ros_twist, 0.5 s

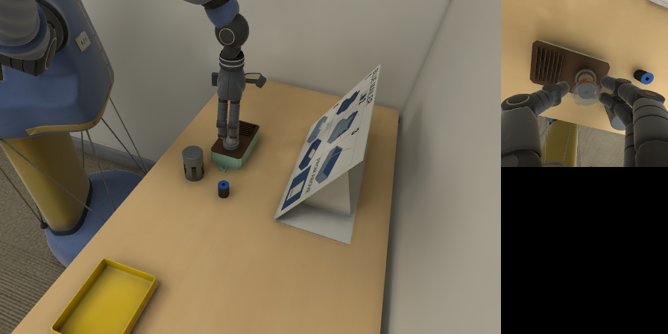R 586 -359 116, 0 0 -100, -24 -97 0, 51, tips 0 -37 176, 15 36 178, -15 36 178. Base. Camera 524 -1115 686, 12 71 -69, 99 -12 5

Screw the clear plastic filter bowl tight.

twist: {linear: {x: -0.003, y: 0.000, z: 0.001}, angular: {x: 0.00, y: 0.00, z: 1.33}}
gripper: {position: 0.041}
thumb: {thumb_x: 0.000, thumb_y: 0.011, thumb_z: -0.001}
index: {index_x: 0.000, index_y: -0.011, index_z: -0.002}
middle: {middle_x: 0.000, middle_y: -0.012, middle_z: -0.002}
cmd_vel: {linear: {x: 0.000, y: 0.000}, angular: {z: 0.000}}
